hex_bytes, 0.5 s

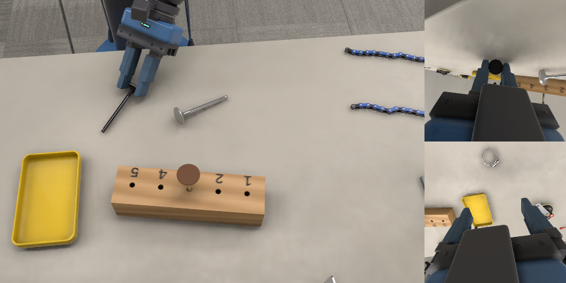R -319 465 164, 0 100 0, -100 0 -10, 94. L -133 615 474, -35 69 -63, 88 0 -48, 26. Camera 636, 1 86 51, 100 -1 0

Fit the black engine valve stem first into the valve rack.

8008008008008008000007028CB64C8229DB9BDFCC
